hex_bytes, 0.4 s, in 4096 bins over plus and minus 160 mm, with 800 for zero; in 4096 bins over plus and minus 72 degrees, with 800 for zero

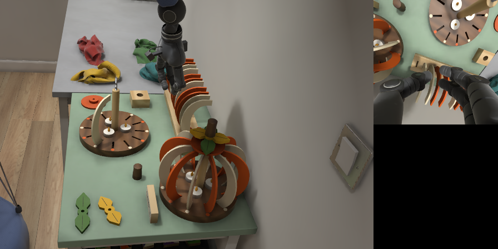R 31 597 1069, 10 98 17, -50 -10 86, 13, tips 0 -19 176, 15 16 178, -15 17 178. Base. Camera 830, 8 57 82, 99 -13 0

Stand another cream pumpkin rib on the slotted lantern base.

4616CD90E82D7DB98BEA9800800800800800800800800800800800800
